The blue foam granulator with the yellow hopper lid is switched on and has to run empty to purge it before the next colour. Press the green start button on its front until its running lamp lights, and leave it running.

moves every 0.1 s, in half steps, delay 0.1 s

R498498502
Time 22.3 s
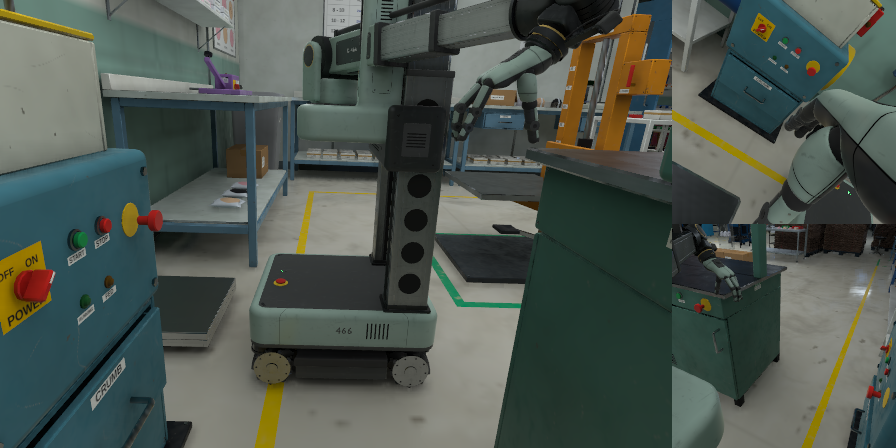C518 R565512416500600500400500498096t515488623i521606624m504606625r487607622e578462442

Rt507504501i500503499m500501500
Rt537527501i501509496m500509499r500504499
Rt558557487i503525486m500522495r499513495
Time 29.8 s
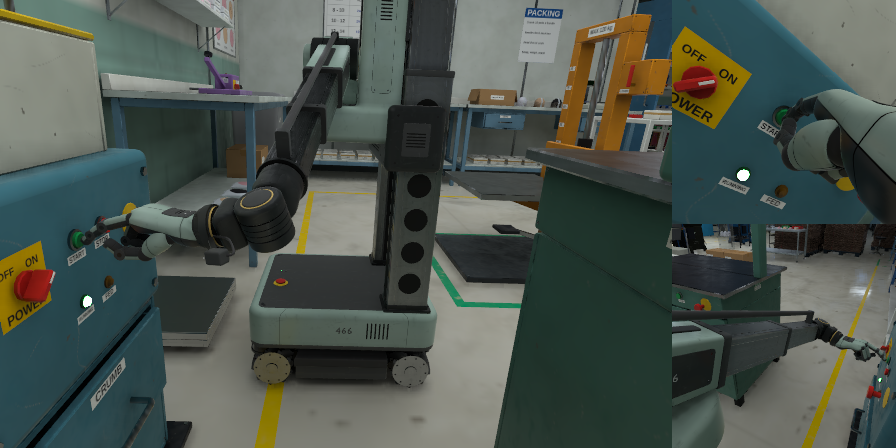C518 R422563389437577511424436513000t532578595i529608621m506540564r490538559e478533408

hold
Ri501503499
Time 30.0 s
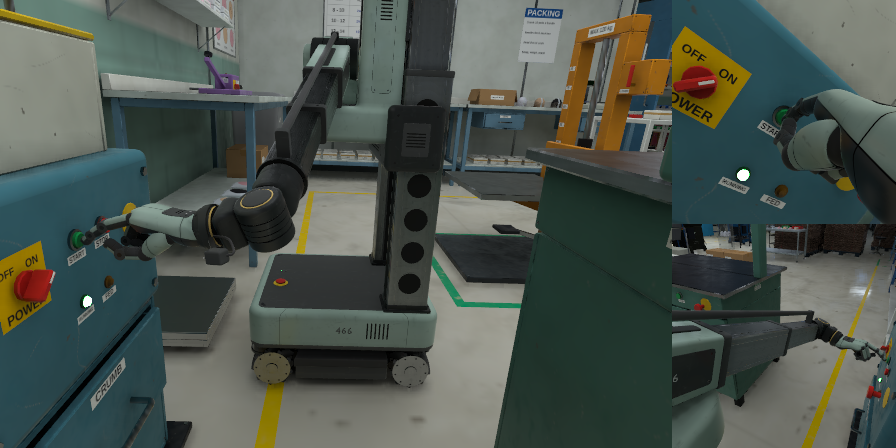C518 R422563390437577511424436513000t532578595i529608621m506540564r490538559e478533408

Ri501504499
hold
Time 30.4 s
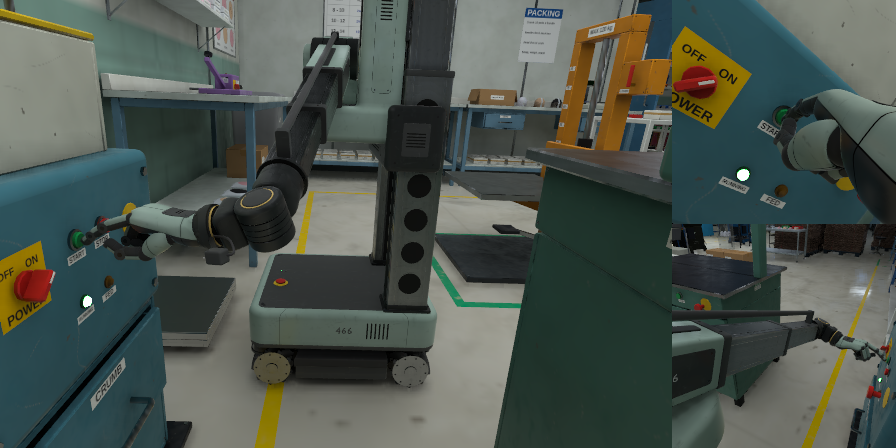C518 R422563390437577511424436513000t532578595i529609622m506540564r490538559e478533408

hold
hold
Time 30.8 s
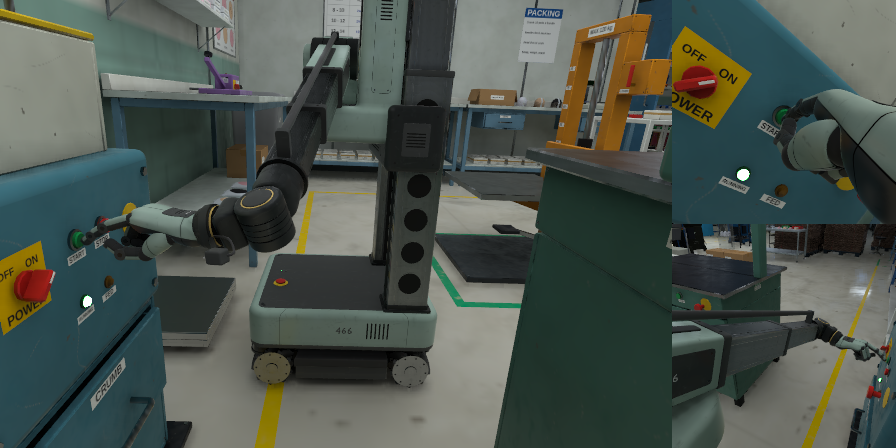C518 R422563390437577511424436513000t532578595i529609622m506540564r490538559e478533408

R500498500
R514498501
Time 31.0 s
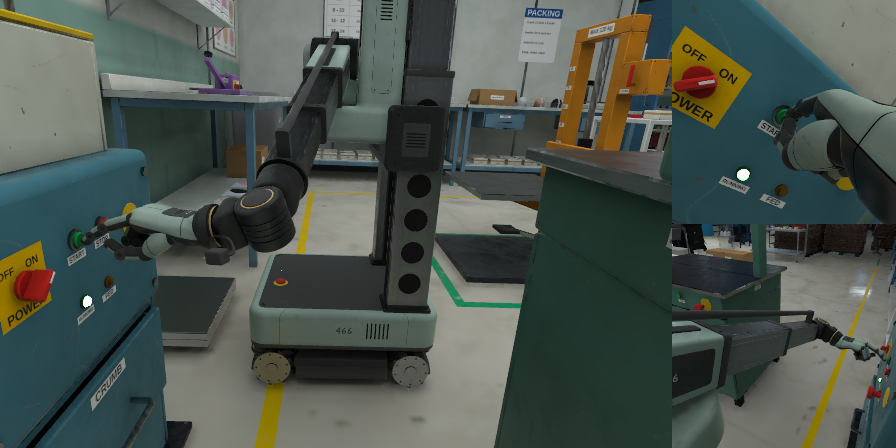C518 R422563390437577511424436513000t532578595i529609622m506540564r490538559e478533408

R532494502i501506497
R561490502500500498500
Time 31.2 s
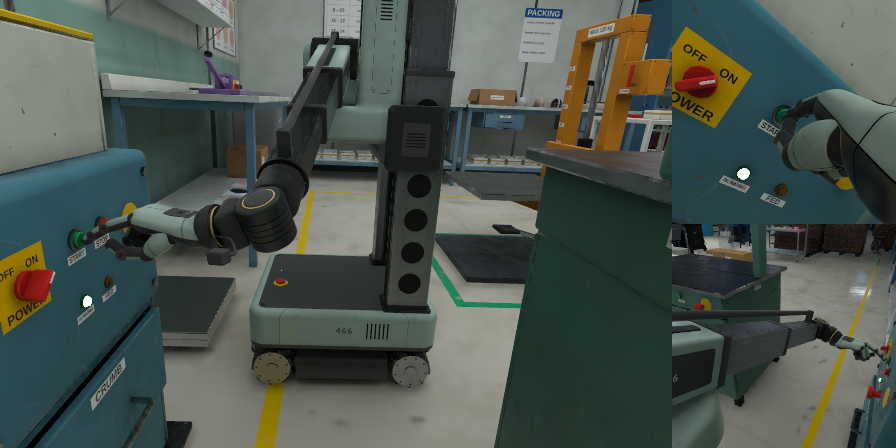C518 R424563389437577511424436513000t532578595i529611621m506540564r490538559e479533408

R583486502i500501499
R597482502501502496500i499497501
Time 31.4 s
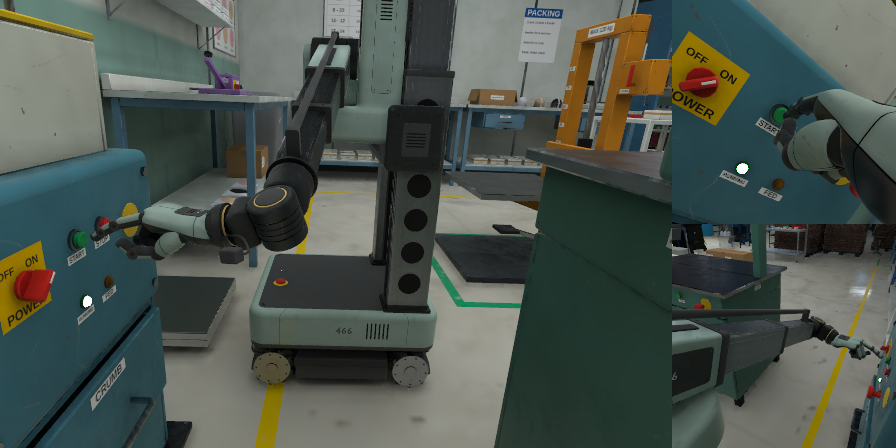C518 R429562390437577511424436513000t532578595i530615619m506540564r490538559e482532408

R599480503i499496502
R585480502499502496500
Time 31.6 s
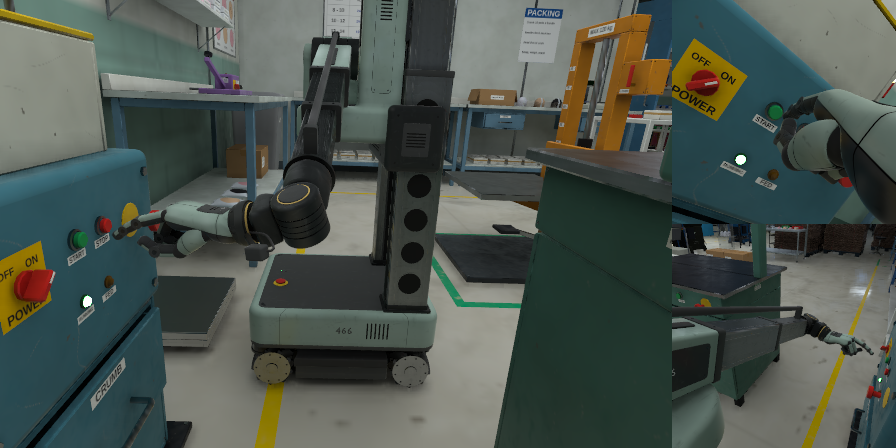C518 R437561390438578511424437513000t532578595i529613620m506540564r490538559e489531408

R565484502i500498501
R536488501
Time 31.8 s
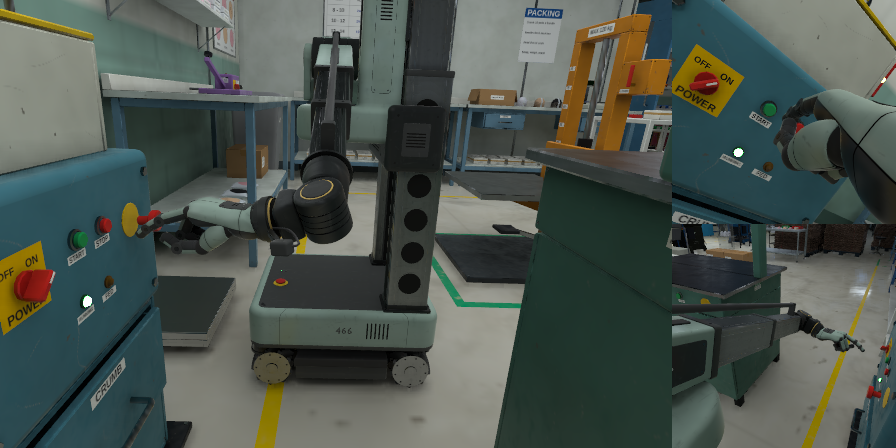C518 R444559390439578511423438514000t532578595i529611621m506540564r490538559e496529408

hold
R504496501
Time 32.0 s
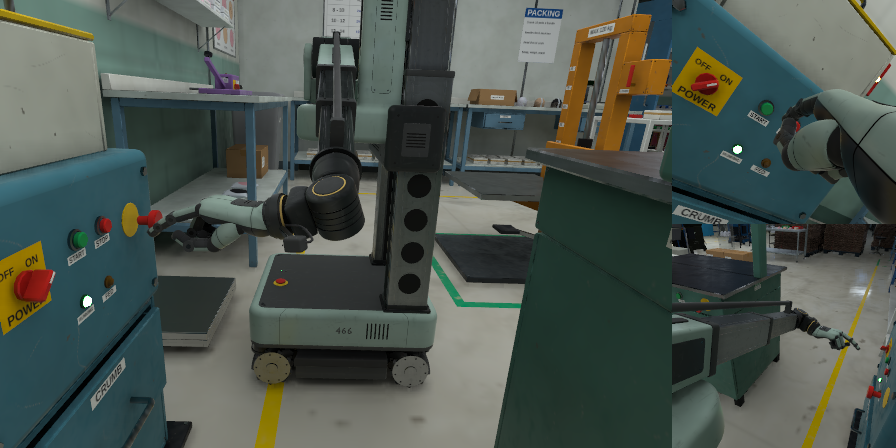C518 R447559390439578511423438514000t532578595i529610621m506540564r490538559e499528408

hold
hold
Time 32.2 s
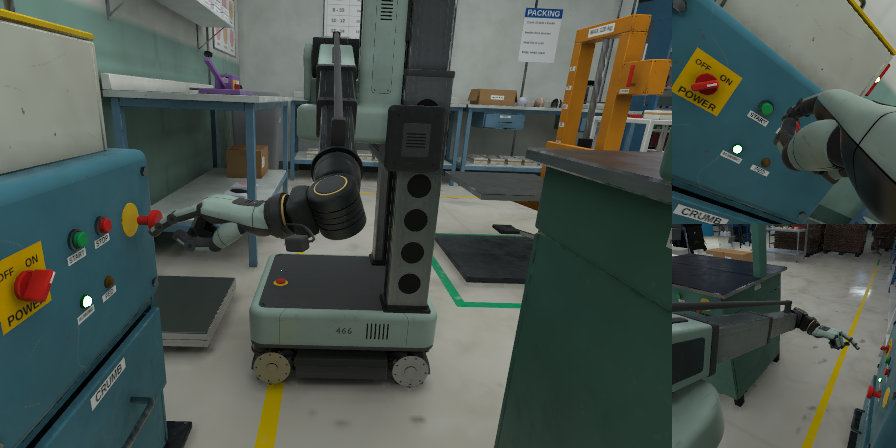C518 R448559390439578511423438514000t532578595i529610621m506540564r490538559e500527408

hold
hold
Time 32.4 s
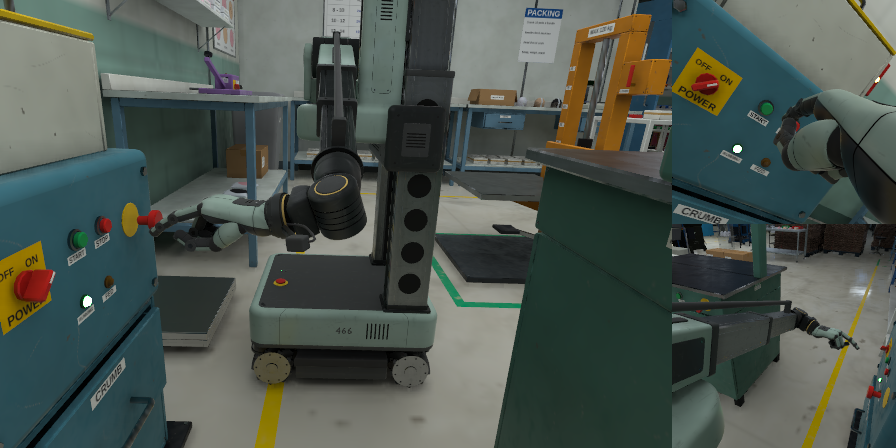C518 R448559390439578511423438514000t532578595i529610621m506540564r490538559e500527408

hold
hold
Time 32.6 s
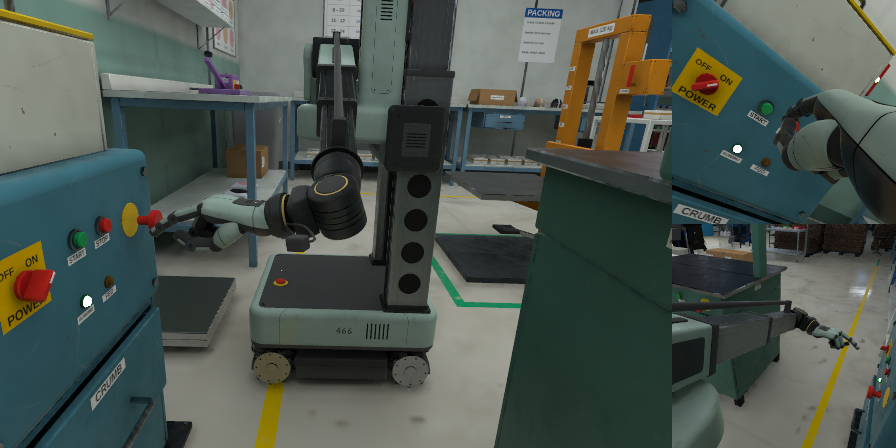C518 R448559390439579511423438514000t532578595i529610621m506540564r490538559e500527408

hold
hold
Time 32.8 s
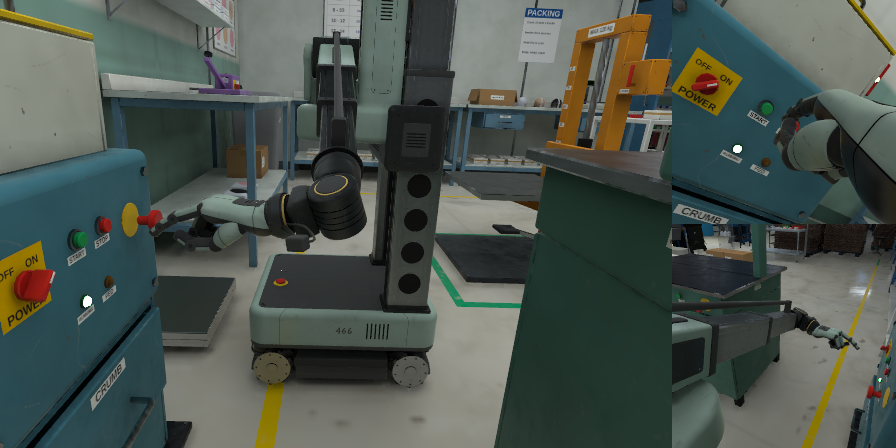C518 R448559390439579511423438514000t532578595i529610621m506540564r490538559e500527408

hold
hold
